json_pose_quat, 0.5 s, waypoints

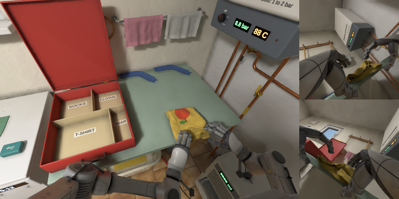R 426 -387 13, 74 52 -43, 36 24 90, 78, tips 11 4 134, 25 98 135, 7 99 135, -11 99 131. L 406 -248 21, 76 -48 -44, -37 24 -90, 79, tips 11 -3 134, 25 -98 136, 7 -98 136, -12 -99 132. Base. Head -12 46. Camera 132 -19 648, 68 -14 -72, -20 -98 0
{"right": {"position": [0.426, -0.387, 0.013], "rotation": [0.244, 0.394, 0.750, 0.473], "gripper": 0.078, "thumb": [0.011, 0.004, 0.134], "index": [0.025, 0.098, 0.135], "middle": [0.007, 0.099, 0.135], "ring": [-0.011, 0.099, 0.131]}, "left": {"position": [0.406, -0.248, 0.021], "rotation": [0.256, -0.407, 0.744, -0.464], "gripper": 0.079, "thumb": [0.011, -0.003, 0.134], "index": [0.025, -0.098, 0.136], "middle": [0.007, -0.098, 0.136], "ring": [-0.012, -0.099, 0.132]}, "base": [0.000, 0.000, 0.000], "head": [-0.202, 0.801]}

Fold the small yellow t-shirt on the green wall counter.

{"right": {"position": [0.446, -0.366, 0.021], "rotation": [0.244, 0.393, 0.750, 0.472], "gripper": 0.079, "thumb": [0.011, 0.006, 0.134], "index": [0.025, 0.095, 0.135], "middle": [0.007, 0.098, 0.135], "ring": [-0.011, 0.095, 0.131]}, "left": {"position": [0.431, -0.269, 0.027], "rotation": [0.247, -0.412, 0.746, -0.461], "gripper": 0.064, "thumb": [0.011, -0.011, 0.134], "index": [0.025, -0.095, 0.136], "middle": [0.007, -0.096, 0.135], "ring": [-0.012, -0.098, 0.132]}}
